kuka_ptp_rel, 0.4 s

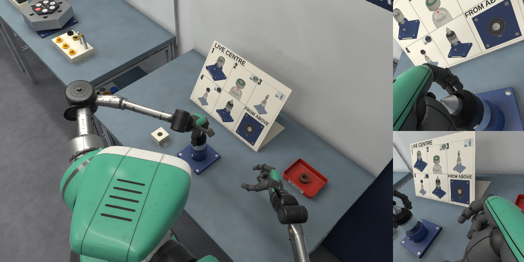R joints 53 60 -47 123 -95 41 -126, 458 -33 200, -21 79 -57, 97 25 -1, 43, tips 15 7 124, 15 86 125, 6 44 74, -10 40 66, -21 39 59. L joints 117 69 -111 129 56 -78 86, 478 242 138, 0 -1 -100, -94 -35 0, 63, tips 15 -8 125, 24 -85 126, 6 -86 126, -10 -40 66, -21 -39 59. Torso joints 224. Base. Camera -60 -335 1170, 42 46 -78, 74 -68 0

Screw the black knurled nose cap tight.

R: PTP_REL {A1 -0.08, A2 -0.05, A3 -0.09, A4 -0.03, A5 -0.12, A6 -0.07, A7 0.00}
R: GRIP(43.1)
L: PTP_REL {A1 -2.13, A2 -18.50, A3 1.34, A4 -14.90, A5 16.17, A6 -24.67, A7 44.07}
L: GRIP(62.3)
